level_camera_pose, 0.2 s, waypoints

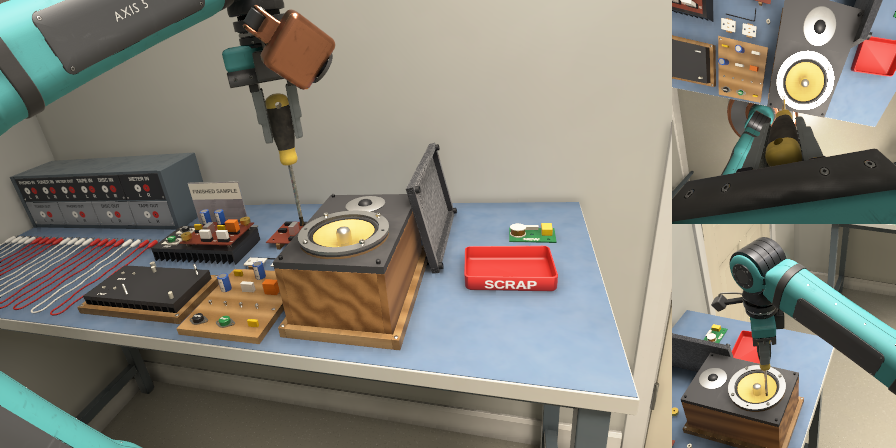R -99 141 650, 0 100 0, 99 -1 10, 32. Camera 476, -6 42 91, 99 15 0
R475535412500600500599499510032

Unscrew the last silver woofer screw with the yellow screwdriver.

R475536412500600500600500505023
